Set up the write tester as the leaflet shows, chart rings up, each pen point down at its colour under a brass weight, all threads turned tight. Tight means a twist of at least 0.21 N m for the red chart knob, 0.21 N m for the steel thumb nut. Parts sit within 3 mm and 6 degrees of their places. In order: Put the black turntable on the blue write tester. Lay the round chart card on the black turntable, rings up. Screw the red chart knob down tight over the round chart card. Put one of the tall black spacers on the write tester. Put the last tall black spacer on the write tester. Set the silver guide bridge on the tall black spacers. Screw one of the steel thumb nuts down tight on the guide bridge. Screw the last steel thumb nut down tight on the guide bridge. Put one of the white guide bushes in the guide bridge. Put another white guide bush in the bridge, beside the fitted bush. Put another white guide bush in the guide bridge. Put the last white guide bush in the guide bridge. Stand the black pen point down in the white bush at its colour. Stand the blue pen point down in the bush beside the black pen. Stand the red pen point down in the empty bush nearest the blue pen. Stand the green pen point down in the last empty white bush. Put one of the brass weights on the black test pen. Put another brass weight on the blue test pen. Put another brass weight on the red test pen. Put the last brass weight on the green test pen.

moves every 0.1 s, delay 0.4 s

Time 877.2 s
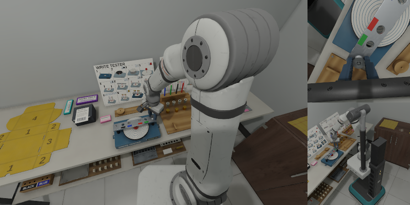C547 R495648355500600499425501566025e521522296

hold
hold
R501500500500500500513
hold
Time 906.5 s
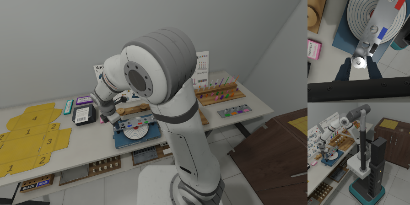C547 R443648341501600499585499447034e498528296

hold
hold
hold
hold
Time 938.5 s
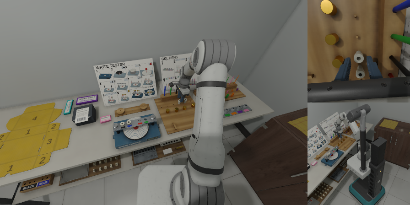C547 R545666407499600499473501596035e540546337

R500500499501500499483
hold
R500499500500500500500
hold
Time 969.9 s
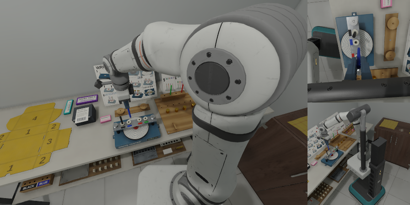C547 R462615347501600500474500596008e519520283

hold
hold
hold
R499506500500500501500
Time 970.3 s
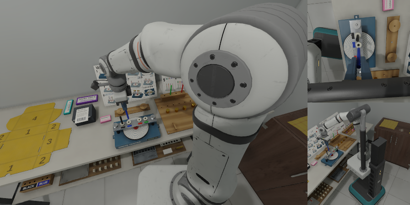C547 R461615346500600499474501596008e519520283

R498512499499500502500
R499517499
R500518500
R500520500
R500521500
R500524501
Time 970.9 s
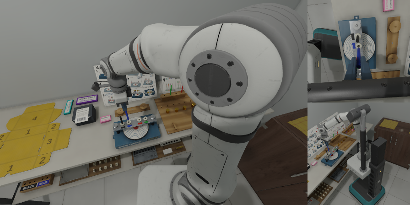C547 R460618346499600498474501596008e518520284

R500526500
R500522500
R500516500
R500508500
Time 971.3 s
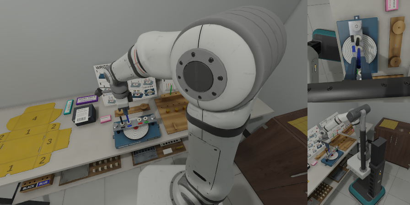C547 R460627346499600498474501596008e515521288

R500502500
hold
hold
R500500500500499500520
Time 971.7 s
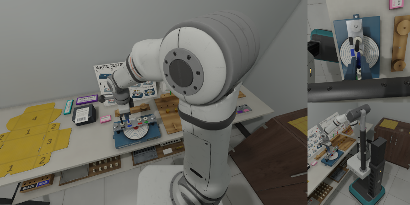C547 R460636346499600498474501596008e512522291

hold
hold
hold
hold
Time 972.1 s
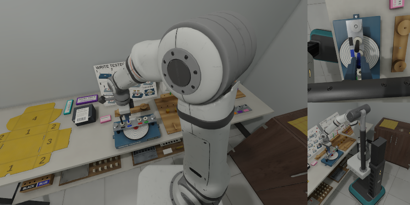C547 R460636346499600499474501596008e513522291

hold
R500489500
R502478502
R511471510500500500497
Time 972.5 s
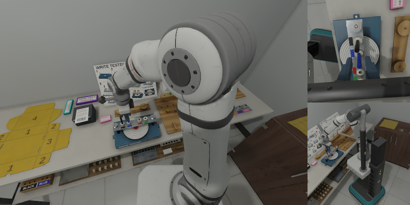C547 R460636346499600499473501596028e513522291

R523474520
R535485532
R544499540
R549506544
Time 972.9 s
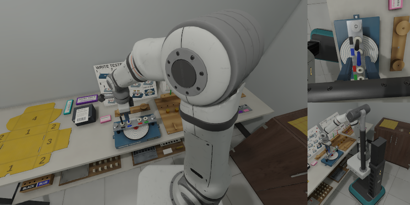C547 R461630347499600499473501596028e516521288

R550507545501500499500
R549506544
R549507544
R549507545
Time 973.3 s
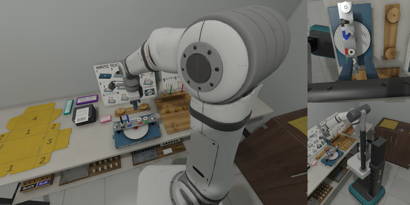C547 R476625361498600498473501596025e520521292

R550507545500500499500
R549507545
R549507545
R549507545
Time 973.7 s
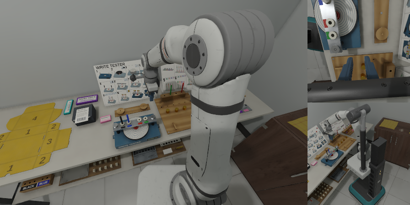C547 R497628379498600499473501596025e523524303

R549507545
R549506545501500499500
R549506544
R548506543
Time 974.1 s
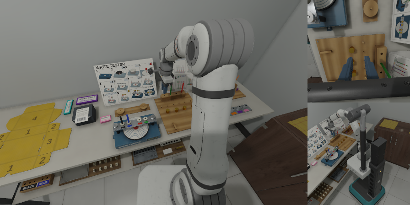C547 R517631398498600498473501596025e529531317

R544506541
R534505532500500499500
R523503521
R511501510501500499500
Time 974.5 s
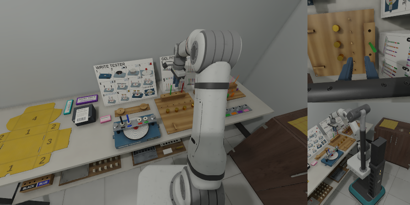C547 R538633416499600499473501596025e537541332

hold
hold
hold
R500508500
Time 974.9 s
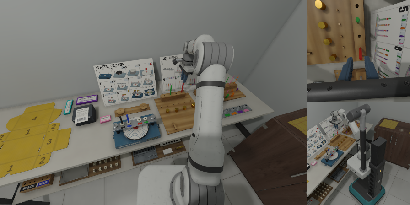C547 R551635428499600498473502596025e542549340

R500516501500501500500
R500521501
R499521500
R499520499
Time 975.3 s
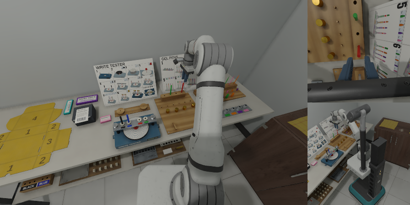C547 R551635428500600499473501596025e542549340

R500517500
R501510500
hold
hold
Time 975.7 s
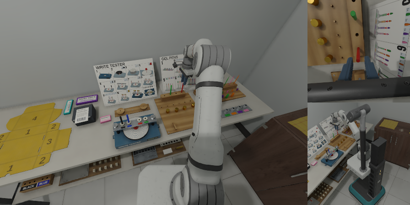C547 R551644429500600499474501596025e542552342

R499500500500500500482
hold
R500500500
hold
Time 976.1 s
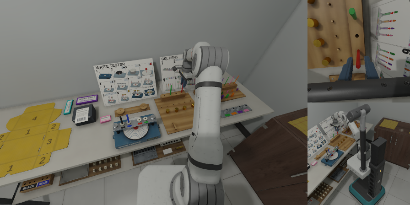C547 R551648429500600499474501596025e542552343

hold
hold
hold
R500499500500500500497
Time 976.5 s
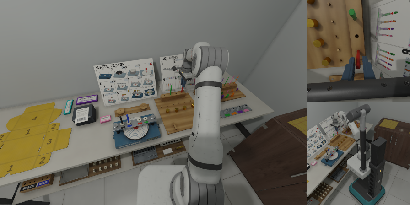C547 R551648429500600499474501596009e542553343

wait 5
R500490500
R500478500
R499463499
R497455496
R487457486
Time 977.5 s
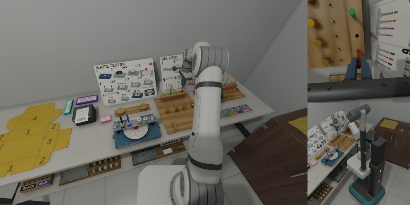C547 R551647429500600499474501596008e542552343

R476465475
R465477464
R458486457
R455492453
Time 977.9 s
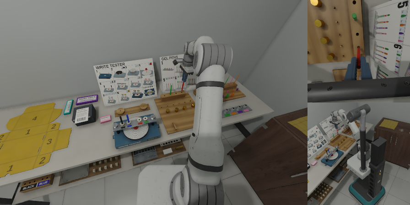C547 R550632428500600499474501596008e541546337

R454493452
R455493453
R455492453
R455492453
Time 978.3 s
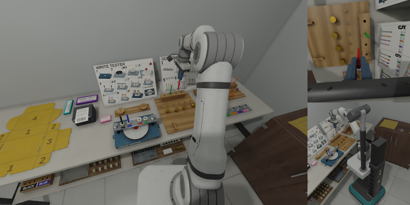C547 R535623412500600499474501596008e533533321

R455492453
R455492454
R454493454
R454493453
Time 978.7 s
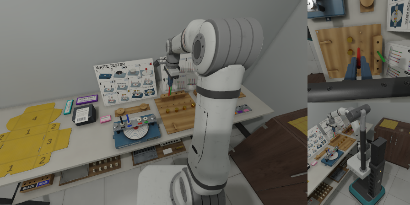C547 R516620392500600499474501596008e528525305

R455493453
R456494455
R458496458
R467499467
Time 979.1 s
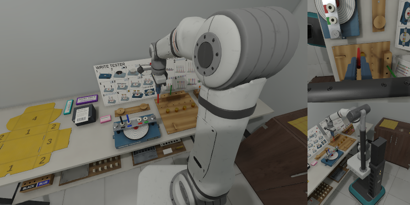C547 R497617373501600499474501596008e525520290

R478500478
R488500490500500501500
R495500497
hold
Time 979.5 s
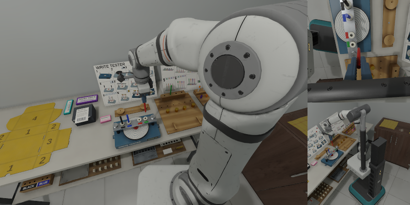C547 R480615354501600499474501596008e525519281

hold
hold
hold
hold
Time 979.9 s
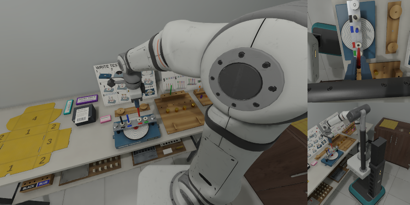C547 R475615350500600499474501596008e525519280

R500506500500500501500
R500513499499500502500
R500517499
R500517500500500501500
R499519500
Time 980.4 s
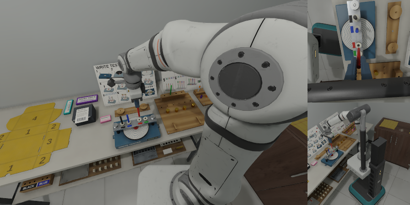C547 R475615350500600499474501596008e524519281

R500521500
R500525500
R500526500
R500522500
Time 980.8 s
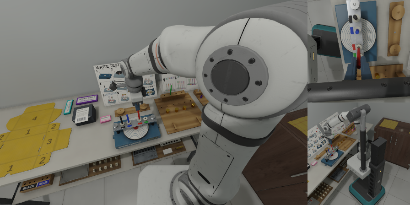C547 R475622350498600499474501597008e523519283

R500516499
R500508500
hold
hold
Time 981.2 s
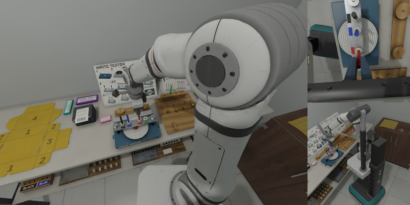C547 R475633350498600499474501597008e520520288

hold
R500500499
hold
hold
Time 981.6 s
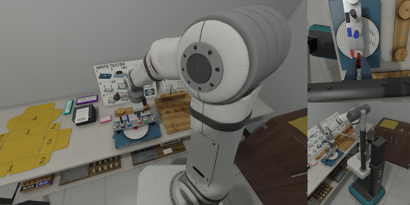C547 R475636350498600499474501597008e519521289

R500500500500499500520
hold
R500500500500500500500
hold
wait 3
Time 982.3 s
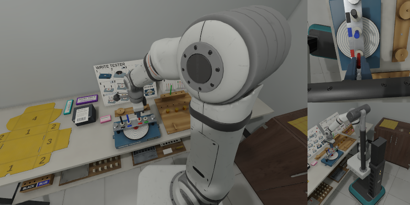C547 R475636350498600499473501596014e519521289

hold
R500490500
R502479502500500500497
R508471509
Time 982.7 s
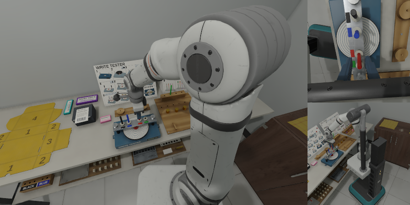C547 R475636350498600499473501596028e519521289

R515470520
R525483534
R533498545500500499500
R537508550
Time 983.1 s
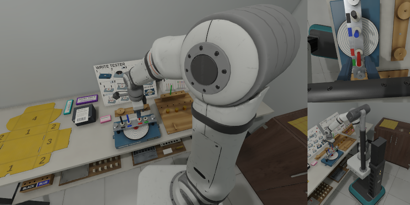C547 R476630351498600499473501596028e521520286

R537509551
R538509551500500499500
R538509551
R538510552501500499500
